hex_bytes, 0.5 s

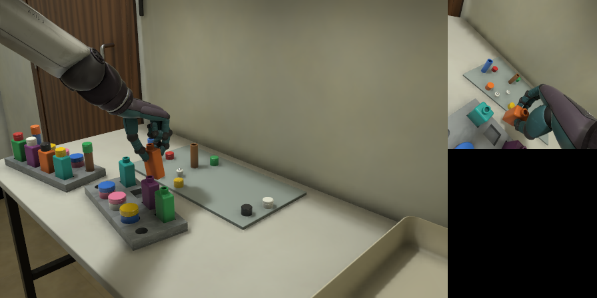R -150 322 794, 14 99 2, 66 -11 74, 19, tips 15 30 124, 24 64 125, 7 64 125, -10 42 56, -22 42 51. Base. Camera 430, 0 37 93, 100 -1 0

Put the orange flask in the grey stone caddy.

85F69F8C37DB7C59F1F4F8008008007F67E68028008008008068147EB800800800800800800
